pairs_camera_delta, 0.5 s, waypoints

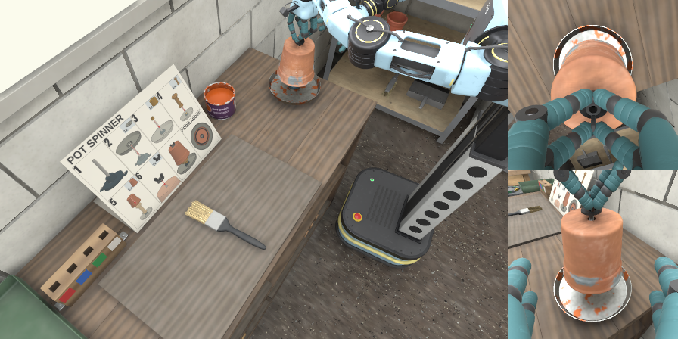R 269 -471 1153, -83 55 10, -44 -76 48, 112, tips 19 -66 132, 19 66 132, -19 66 131, -19 -66 131. L 152 -441 1087, 0 53 85, -58 -69 43, 0, tips 19 7 130, 19 -7 130, -19 -7 130, -19 7 130. Base. Camera 935, -1 -53 -85

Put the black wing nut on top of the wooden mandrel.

R: position x=-1 y=+0 z=+0 rotation rx=+0.1 ry=+0.0 rz=+0.0 grip=-1 thumb thumb_x=+0 thumb_y=+0 thumb_z=+0 index index_x=+0 index_y=+0 index_z=+0 middle middle_x=+0 middle_y=-1 middle_z=+0 ring ring_x=+0 ring_y=+1 ring_z=+0 | L: position x=+0 y=+3 z=+5 rotation rx=-0.2 ry=+13.6 rz=+21.6 thumb thumb_x=+0 thumb_y=-19 thumb_z=-10 index index_x=+0 index_y=+33 index_z=-24 middle middle_x=+0 middle_y=+32 middle_z=-24 ring ring_x=+0 ring_y=-31 ring_z=-22 | base forward=+0 left=+0 turn_left=+0.0
